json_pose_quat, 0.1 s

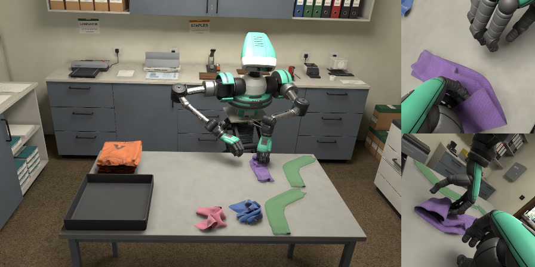R 476 -249 54, 27 26 -93, 66 65 38, 20, tips 15 29 124, 21 65 125, 4 65 125, -12 65 121, -28 68 110. L 498 -107 40, -36 28 -89, -70 55 45, 57, tips 15 -11 124, 21 -83 125, 4 -83 125, -13 -84 122, -28 -86 109. Base. Camera 2065 -936 1012, -86 25 -44, 26 96 3
{"right": {"position": [0.476, -0.249, 0.054], "rotation": [0.076, 0.380, 0.905, 0.178], "gripper": 0.020, "thumb": [0.015, 0.029, 0.124], "index": [0.021, 0.065, 0.125], "middle": [0.004, 0.065, 0.125], "ring": [-0.012, 0.065, 0.121], "little": [-0.028, 0.068, 0.110]}, "left": {"position": [0.498, -0.107, 0.040], "rotation": [0.104, 0.424, -0.875, -0.208], "gripper": 0.057, "thumb": [0.015, -0.011, 0.124], "index": [0.021, -0.083, 0.125], "middle": [0.004, -0.083, 0.125], "ring": [-0.013, -0.084, 0.122], "little": [-0.028, -0.086, 0.109]}, "base": [0.000, 0.000, 0.000]}

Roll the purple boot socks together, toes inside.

{"right": {"gripper": 0.021, "thumb": [0.015, 0.030, 0.124], "index": [0.021, 0.065, 0.126], "ring": [-0.012, 0.066, 0.121], "little": [-0.028, 0.067, 0.109]}, "left": {"position": [0.494, -0.106, 0.040], "rotation": [0.094, 0.434, -0.877, -0.185], "gripper": 0.066, "thumb": [0.015, -0.005, 0.124], "index": [0.021, -0.089, 0.125], "middle": [0.004, -0.089, 0.125], "ring": [-0.013, -0.090, 0.122], "little": [-0.027, -0.088, 0.109]}}
